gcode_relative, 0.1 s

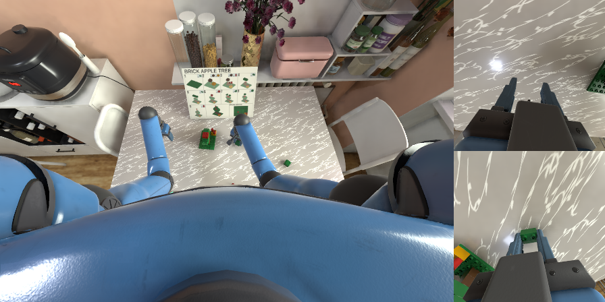R 492 -87 22, 0 0 -100, -51 -86 0, 31. L 508 335 73, 0 0 -100, -13 -99 0, 52. Base. Camera 88 -2 857, 38 -1 -92, -3 -100 0

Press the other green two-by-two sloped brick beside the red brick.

T1 G91 G1 X-0.3 Y2.5 Z11.2 A0.0 B0.0 C0.3 S0.0
